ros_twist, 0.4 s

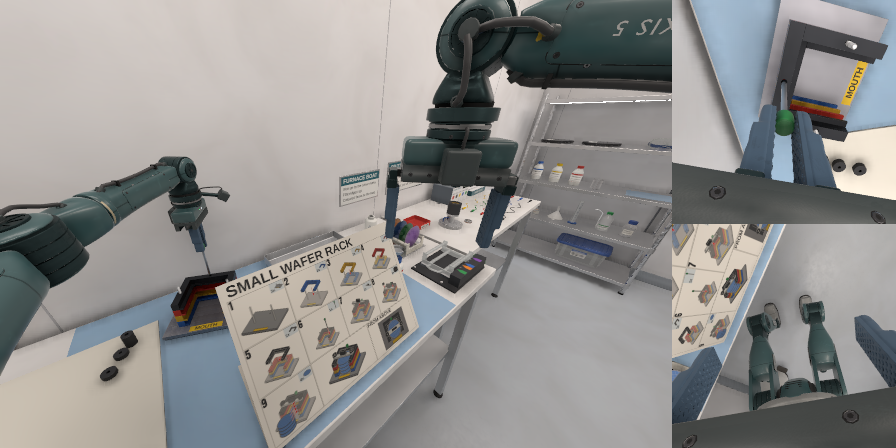R 413 -56 376, 0 0 -100, 0 -100 0, 110. L 562 500 196, 0 0 -100, -89 -45 0, 15. Base. Camera 119 20 520, 88 19 -44, 21 -98 0

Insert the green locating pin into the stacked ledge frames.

right_twist: {linear: {x: 0.000, y: 0.000, z: 0.000}, angular: {x: 0.00, y: 0.00, z: 0.00}}
right_gripper: {position: 0.110}
left_twist: {linear: {x: 0.001, y: 0.000, z: -0.011}, angular: {x: 0.00, y: 0.00, z: 0.00}}
left_gripper: {position: 0.000}
cmd_vel: {linear: {x: 0.000, y: 0.000}, angular: {z: 0.000}}
